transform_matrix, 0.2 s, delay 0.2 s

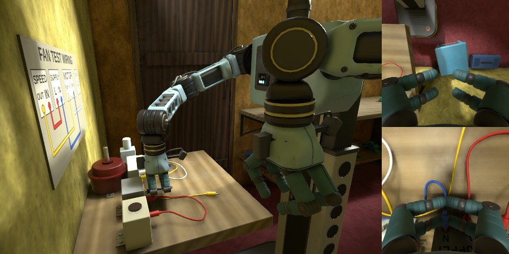R 496 -10 19, 0 1 -100, 2 100 1, 0, tips 19 -5 107, 19 6 108, -19 10 107, -19 -11 108. L 360 328 173, -7 0 -100, 0 100 0, 22, tips 19 19 109, 19 -19 109, -19 -19 109, -19 20 109. Base. Camera 575 539 376, -31 -91 -27, -94 33 -2
right matrix: -1.000 0.019 0.001 0.496 0.019 1.000 0.005 -0.010 -0.001 0.005 -1.000 0.019; gripper: 0.000; thumb: 0.019 -0.005 0.107; index: 0.019 0.006 0.108; middle: -0.019 0.010 0.107; ring: -0.019 -0.011 0.108
left matrix: -0.998 0.005 -0.067 0.360 0.005 1.000 -0.003 0.328 0.067 -0.003 -0.998 0.173; gripper: 0.022; thumb: 0.019 0.019 0.109; index: 0.019 -0.019 0.109; middle: -0.019 -0.019 0.109; ring: -0.019 0.020 0.109
base: 0.000 0.000 0.000

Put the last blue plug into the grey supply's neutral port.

right matrix: -1.000 0.019 0.001 0.502 0.019 1.000 0.005 -0.010 -0.001 0.005 -1.000 0.019; thumb: 0.019 0.005 0.098; index: 0.019 -0.010 0.092; middle: -0.019 -0.006 0.093; ring: -0.019 0.007 0.093
left matrix: -0.998 0.005 -0.067 0.360 0.005 1.000 -0.004 0.328 0.067 -0.004 -0.998 0.173; middle: -0.019 -0.020 0.109
